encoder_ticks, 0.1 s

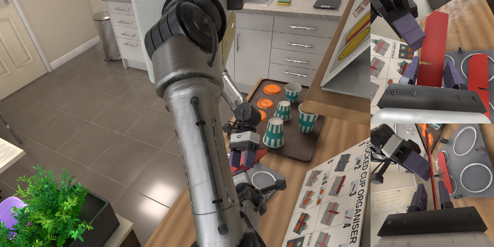R joints 37 56 -114 114 -26 11 -73, 146 -138 196, -16 86 -48, 48 -36 -80, 28. L joints -17 21 -52 109 -129 41 -107, 136 -65 179, -2 -86 -50, -72 36 -59, 54. Torso joints 652. Base. Camera 190 -671 896, -27 71 -65, 96 26 -11
2469,2690,746,3347,1756,2174,1216,28,1859,2285,1460,3285,580,2517,827,54,652,0,0,2048

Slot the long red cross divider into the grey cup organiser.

2445,2671,758,3335,1756,2162,1209,28,1860,2285,1460,3285,582,2516,826,50,652,0,0,2048
